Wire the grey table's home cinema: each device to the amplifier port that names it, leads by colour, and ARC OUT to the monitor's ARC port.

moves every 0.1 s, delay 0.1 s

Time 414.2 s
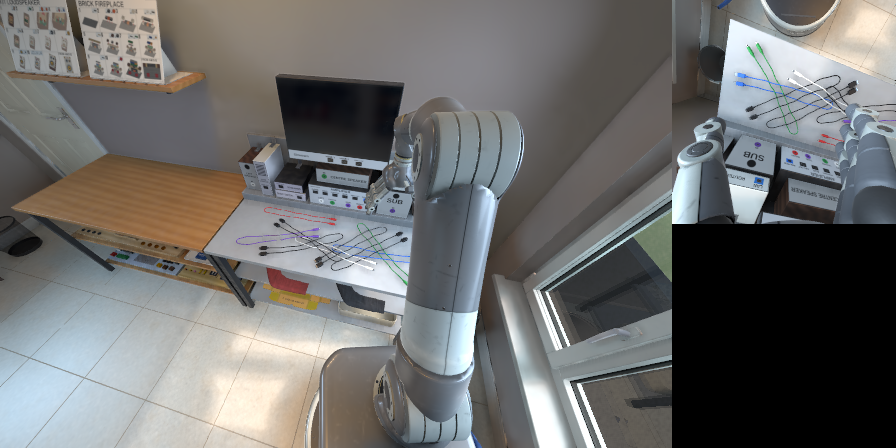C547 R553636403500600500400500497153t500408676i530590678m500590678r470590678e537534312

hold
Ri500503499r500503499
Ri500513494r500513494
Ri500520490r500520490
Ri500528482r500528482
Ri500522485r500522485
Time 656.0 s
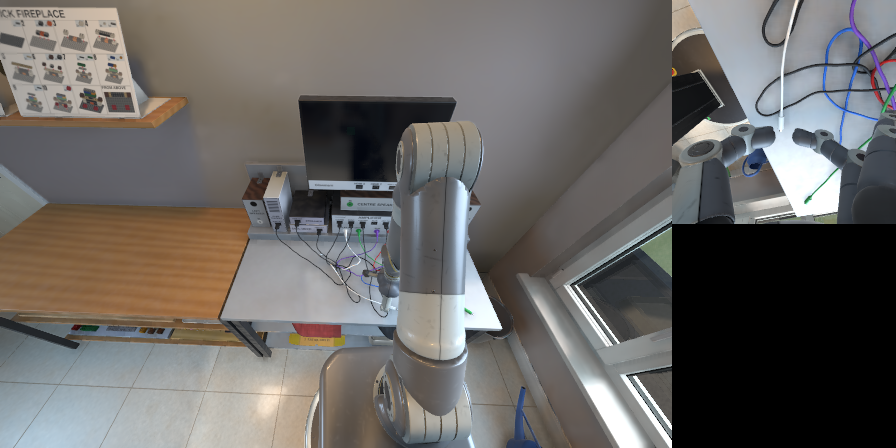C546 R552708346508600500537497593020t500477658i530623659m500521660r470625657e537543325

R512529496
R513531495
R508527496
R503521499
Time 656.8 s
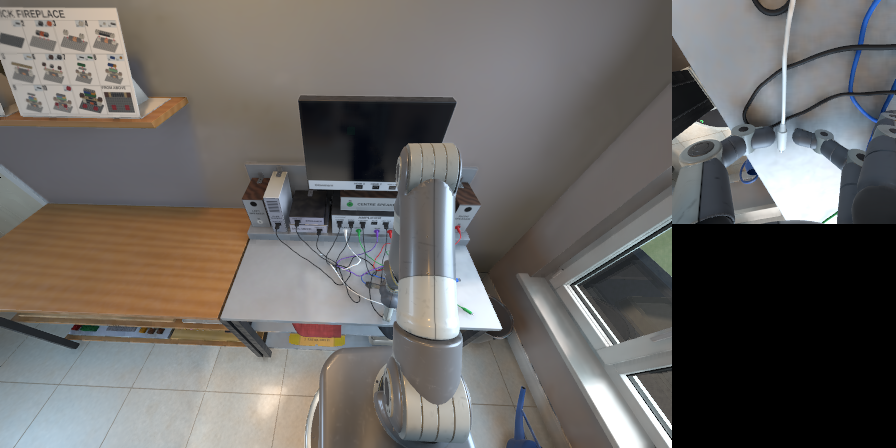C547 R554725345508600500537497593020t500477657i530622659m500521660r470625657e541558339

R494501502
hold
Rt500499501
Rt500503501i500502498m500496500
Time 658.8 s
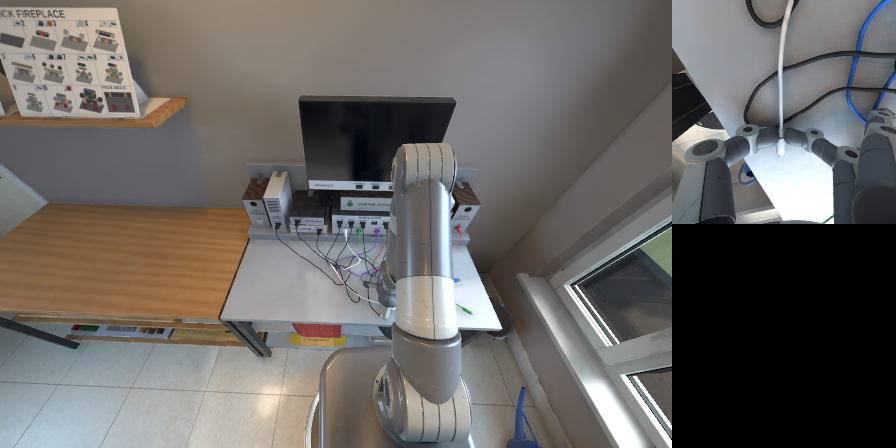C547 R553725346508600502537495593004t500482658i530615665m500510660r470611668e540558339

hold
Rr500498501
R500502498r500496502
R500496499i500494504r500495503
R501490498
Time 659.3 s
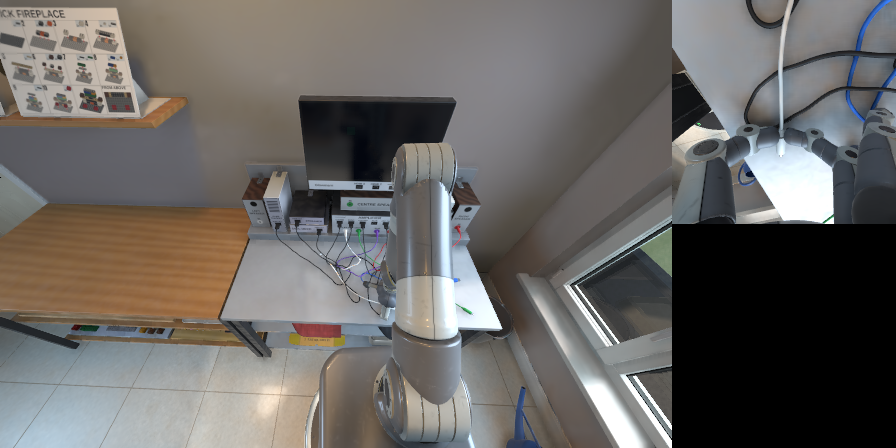C547 R553725346508600502537495593004t500482658i530613667m500510661r470604672e540557338

R506485497
R513482497t500512493i500501499m500483489r500497501
R522487495t500508496i500503498m500488493
R529494494499499500500m500489494
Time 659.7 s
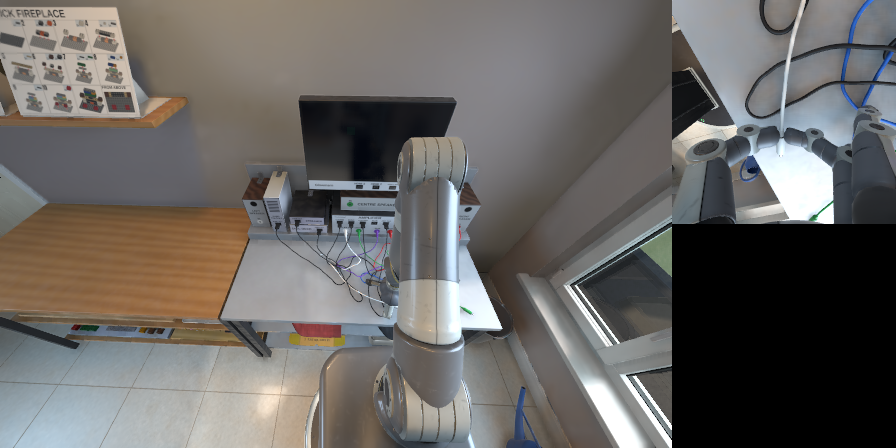C547 R557718344508600501537496593004t500483659i530602674m500510661r470599675e544551333

R533498494i500505497r500497501
R533498493r500496501
R532498492500499500500i500505497m500487492
R532498493t500508495
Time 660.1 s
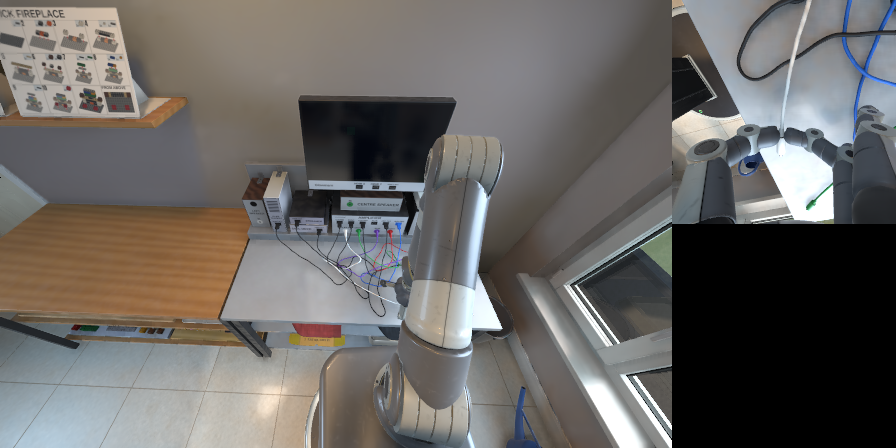C547 R571717341507600500536497593004t500483659i530606672m500510661r470595676e557550329

R533498493t500509495m500486492
R533498493m500485491
R532498493500499499500
R531498494
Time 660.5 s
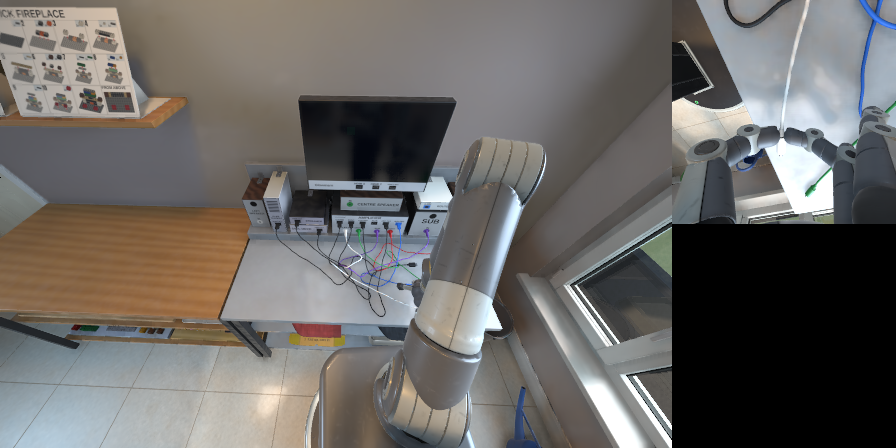C547 R585716338507600500535497593004t500483659i530607671m500510661r470594676e568550324

R526498494500499500500t500510494
R520498495
R512499498
hold
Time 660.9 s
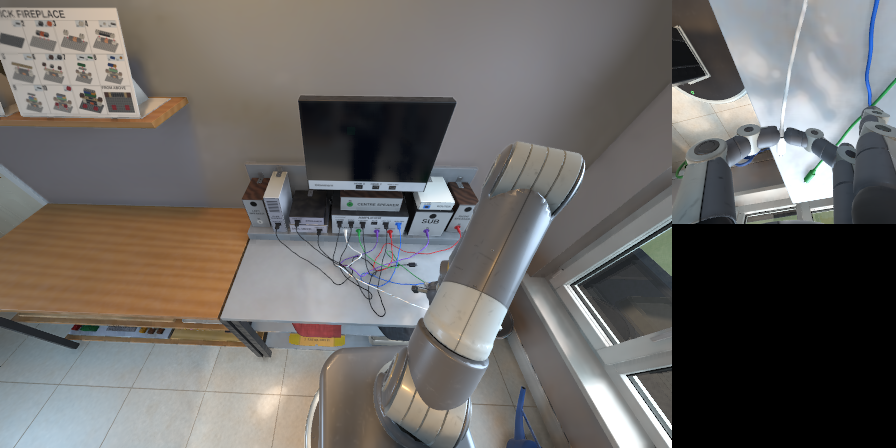C547 R596715335507600501534497594004t500483659i530608671m500510661r470594676e575550320

hold
hold
R492492501500496500500
R484483503499491500500
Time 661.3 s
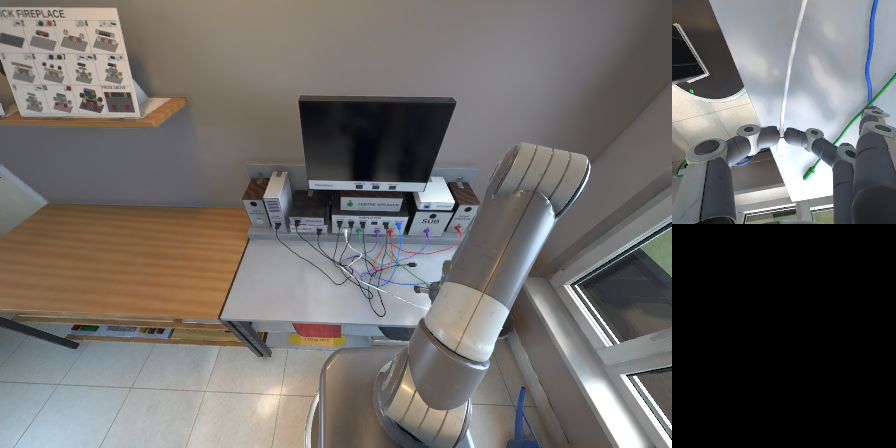C547 R596715335508600500533497594004t500483659i530608671m500510661r470594676e574549320

R475474506498486500500
R469469508498481500500
R463468508498477500500m500484490
R458471507498475501500t500512493m500483489
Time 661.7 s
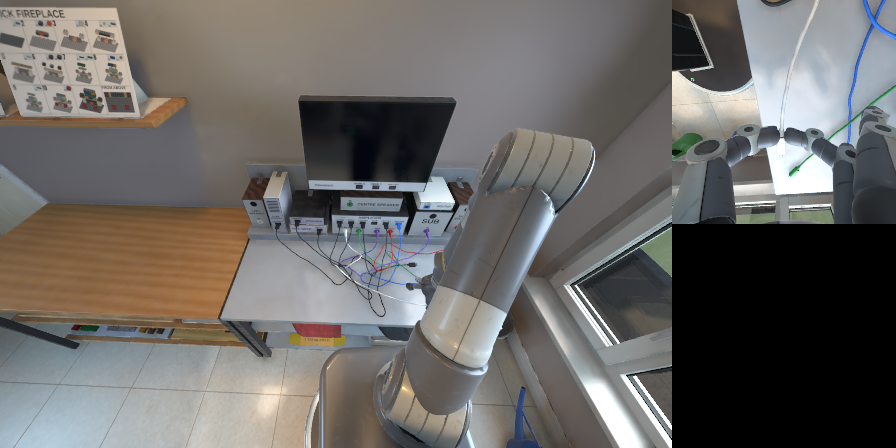C547 R584703338508600500509499600004t500483659i530608671m500510661r470594676e561538312

R454478506499473501500t500513492m500481487
R451484505499471501500t500514492m500479486
R449489505499470500500t500515491m500478485
R448493505500470500500
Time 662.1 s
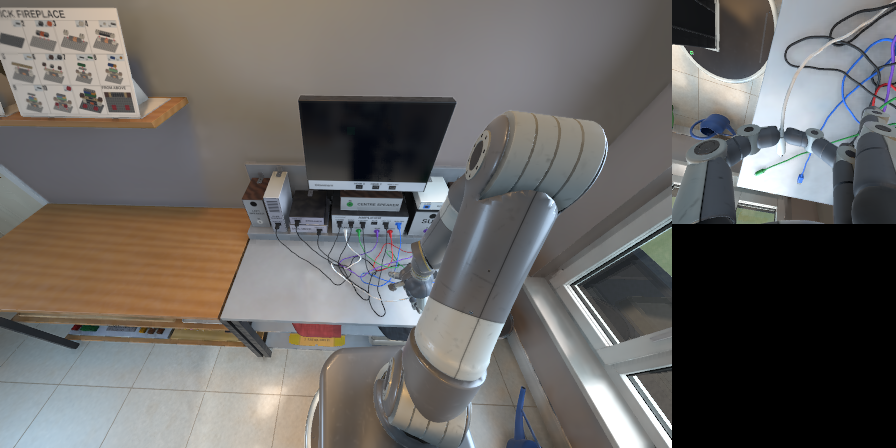C547 R563694341507600502466501594004t500483659i530608671m500510661r470594676e550532306

R447495503500469501500e487496496
R448495504500469501500e490497496
R449495504500470501500e488498498
R448495504500469501500e488499499
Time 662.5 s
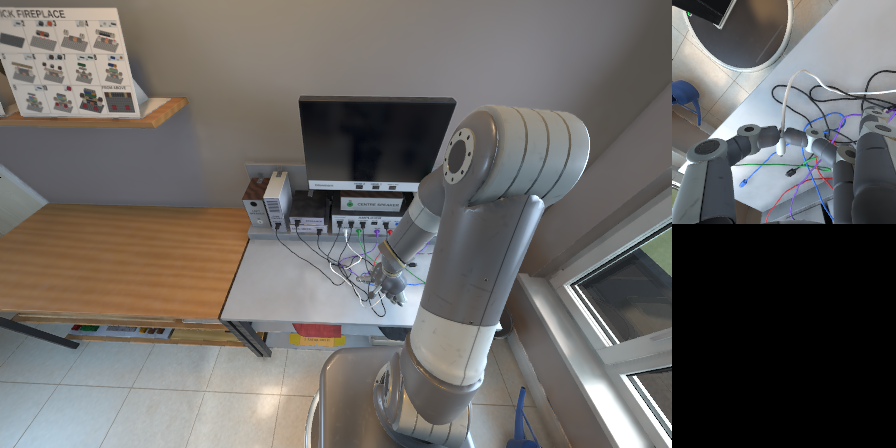C547 R540691344506600505427501568004t500483659i530608671m500510661r470594676e542530304

R448495504499469501500e489500502
R448496503499469501500
R448499504500469501500
R448502505500470501500
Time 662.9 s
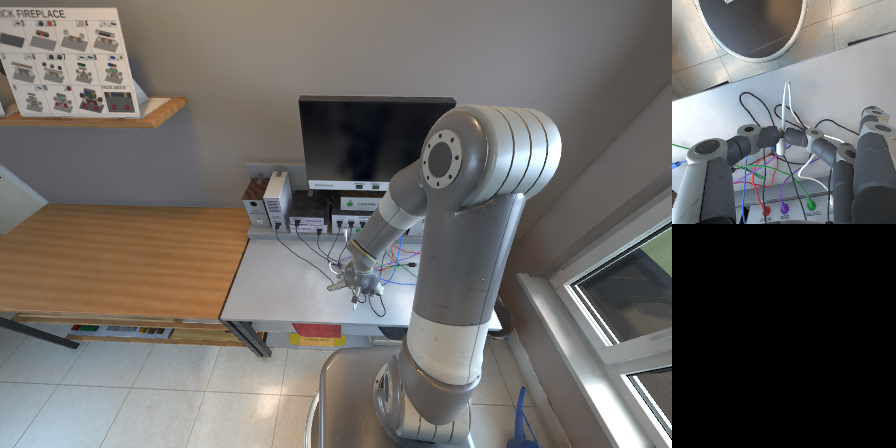C547 R516689345503600506403501525004t500483659i530608671m500510661r470594676e536531306

R449505505500470501500
R449508505500470501500
R449511504500471501500
R449512505500471501500
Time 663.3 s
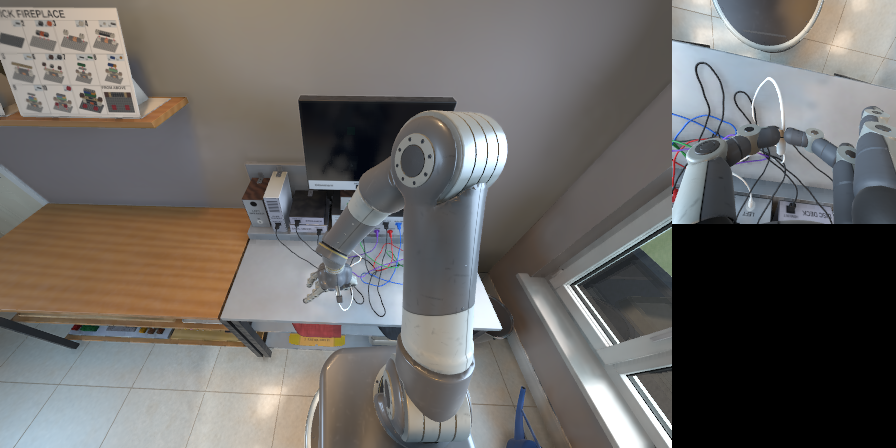C547 R493692348499600506402501479004t500483659i530608671m500510661r470594676e529537316

R449512505500470501500
R449511505500470501500
R450511505500471501500
R449511505500471501500
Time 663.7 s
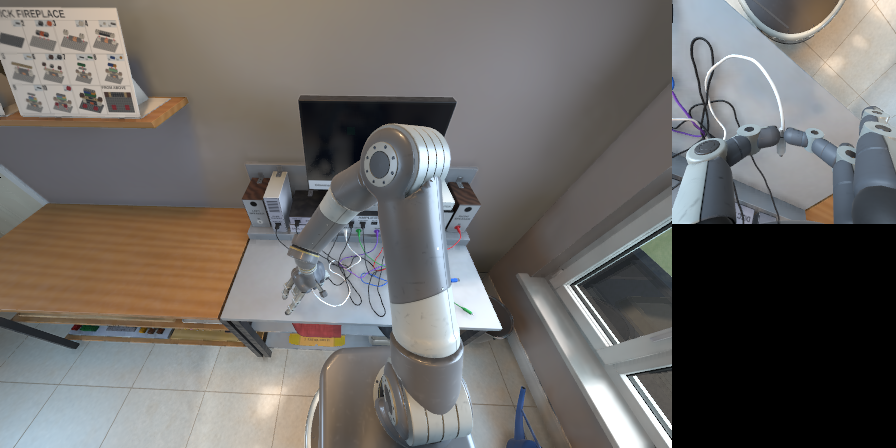C547 R470697350496600505422500437004t500483659i530608671m500510661r470594676e522547327

R449511506500472501500
R450511507500474501500
R453510508501478501500
R457508510501481501500
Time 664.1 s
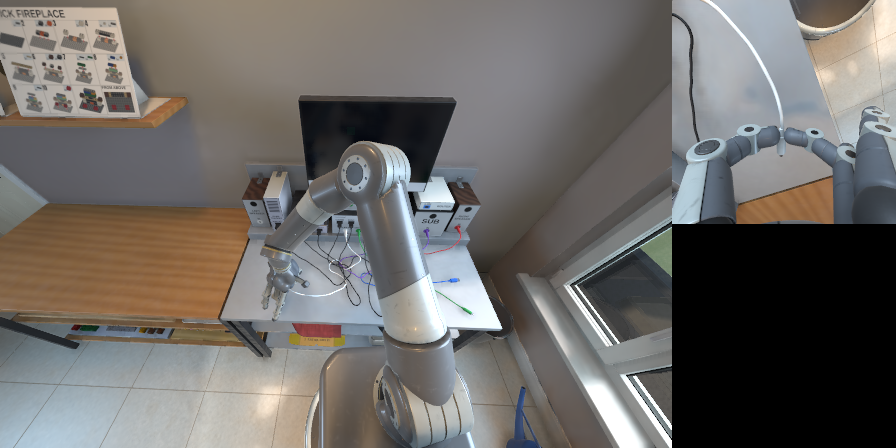C547 R448702353495600502454499411004t500483659i530608671m500510661r470594676e513559336

R459507511500484501500
R460507512500487501500
R460507512501488501500
R460507513501488501500
